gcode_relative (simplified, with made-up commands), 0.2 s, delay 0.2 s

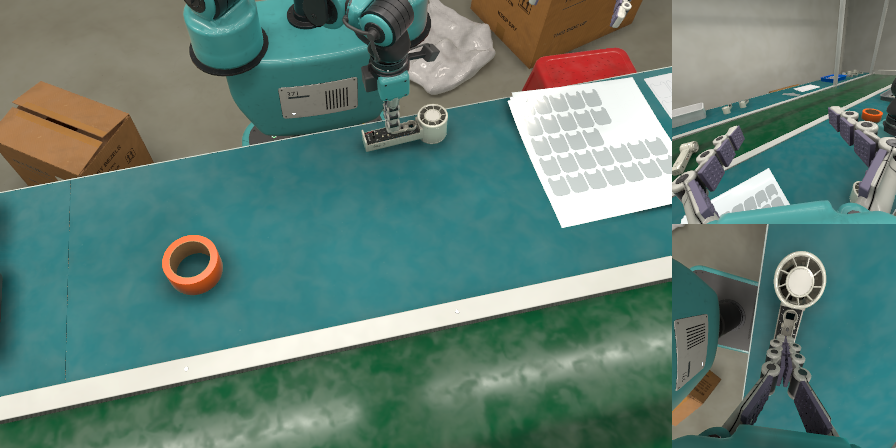R 310 122 808, -1 7 -100, 100 5 0, 0. L 358 390 1067, 88 -48 -7, -47 -88 11, 116. Camera 1051 -67 1714, -51 4 -86, 16 99 -4

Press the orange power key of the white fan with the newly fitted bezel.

T1 G91 G1 X-0.3 Y0.8 Z1.0 A5.1 B0.2 C0.0 S36.6
